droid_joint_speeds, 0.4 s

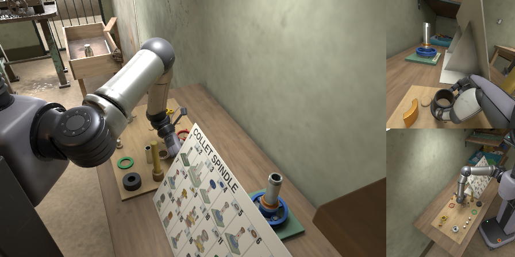R joints 109 16 13 96 118 73 48, 376 -301 41, 13 -60 -79, -98 -22 1, 25, tips 13 12 105, 13 64 105, 6 37 60, -8 34 53. Torso joints 843. Base. Camera -295 -461 730, 76 17 -62, 21 -98 -1

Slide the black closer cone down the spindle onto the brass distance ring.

[0.36, 0.08, -0.02, 0.22, 0.04, 0.13, -0.08, 0.87, 0.000, 0.004, -0.003, 0.001, -0.005, -0.003, 0.000, 0.000, -0.008, 0.000, 0.000, -0.006, 0.000, 0.000, 0.000, 0.000]
